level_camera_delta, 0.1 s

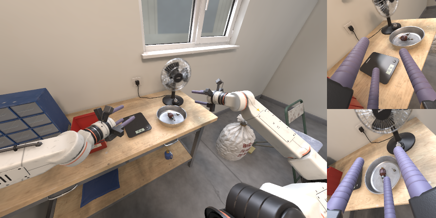R 211 338 600, -54 32 78, 74 -26 62, 69. L -186 340 407, 36 23 90, 92 9 -39, 70. Camera 1464, 0 60 80, 100 0 0

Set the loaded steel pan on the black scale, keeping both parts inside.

R494522518495493489492 L529518528488489496492
